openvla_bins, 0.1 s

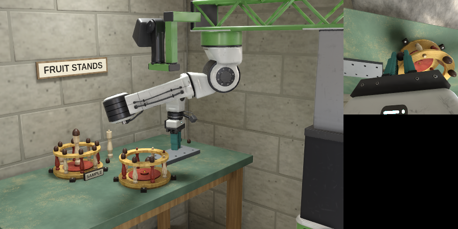R 18 137 1650, 2 98 21, -40 20 -89, 19. Base. Camera 625, -1 -98 -21

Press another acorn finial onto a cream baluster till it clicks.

118 126 117 128 128 128 0 128 128 128
